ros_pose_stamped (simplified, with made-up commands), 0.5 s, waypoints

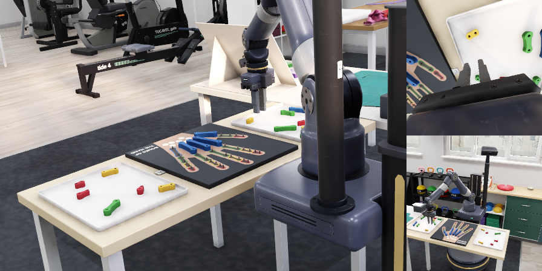R 532 -225 865, 0 1 -100, 9 -100 -1, 21. Base. Camera -728 968 1375, 75 -57 -32, -63 -77 -10
pose: {position: {x: 0.5325, y: -0.2253, z: 0.8655}, orientation: {x: -0.999, y: -0.044, z: 0.001, w: 0.004}}
gripper: {position: 0.0207}
base: {forward: 0.0000, left: 0.0000, turn_left: 0.000}

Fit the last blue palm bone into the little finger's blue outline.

pose: {position: {x: 0.5308, y: -0.3998, z: 0.8493}, orientation: {x: -0.994, y: -0.114, z: 0.001, w: 0.002}}
base: {forward: 0.0002, left: -0.0002, turn_left: 0.000}
